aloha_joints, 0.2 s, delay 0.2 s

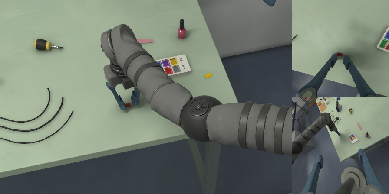R joints 79 51 -49 141 -129 101 37, 420 -93 357, 47 49 -73, 41 -86 -32, 124. L joints 75 15 -81 45 107 -100 -157, 691 174 28, 0 0 -100, -60 -80 0, 23. Camera 163 835 1177, 34 -49 -80, -86 -51 -6
[1.302, 0.268, -1.411, 0.788, 1.863, -1.749, -2.733, 0.18, 1.371, 0.896, -0.850, 2.466, -2.243, 1.755, 0.651, 1.00]

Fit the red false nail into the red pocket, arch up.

[1.292, 0.230, -1.407, 0.718, 1.842, -1.723, -2.774, 0.18, 1.371, 0.896, -0.850, 2.466, -2.243, 1.755, 0.651, 1.00]
